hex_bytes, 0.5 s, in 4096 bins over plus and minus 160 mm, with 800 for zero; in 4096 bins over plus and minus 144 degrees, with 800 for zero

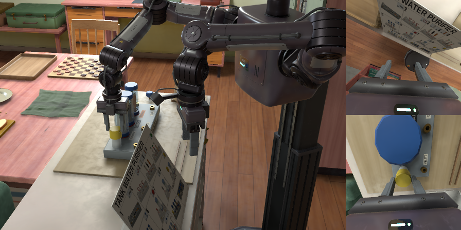R -221 790 1326, 0 100 0, 99 0 -14, 45. L 42 583 899, 0 100 0, -21 0 98, 66. Base. Camera 922, 0 49 87, 100 0 0

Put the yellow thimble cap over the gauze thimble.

80C8018568008008439C57FB7FC7FF80080080065D800800800
